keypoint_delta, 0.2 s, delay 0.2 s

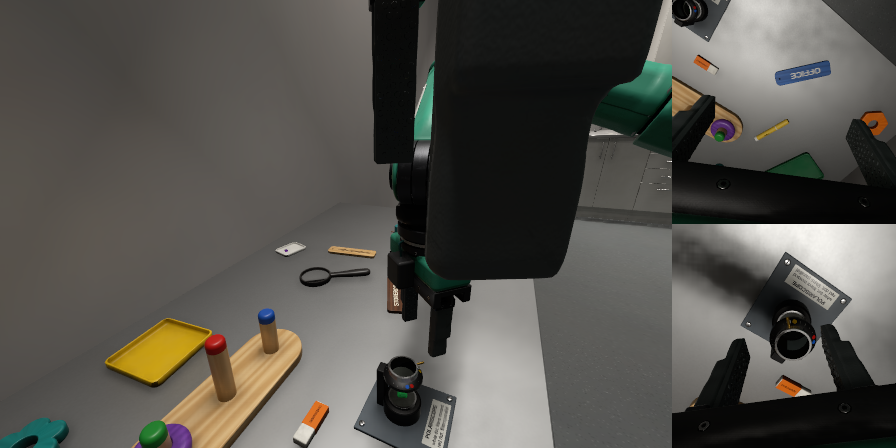R 102 277 333, 1 100 1, 26 0 -96, 60. L 28 16 109, 0 100 0, -4 0 -100, 110. Base. Camera 416, -2 35 94, 100 5 0

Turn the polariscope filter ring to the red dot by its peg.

R505526498507501458486501543 L500500500 B500500500
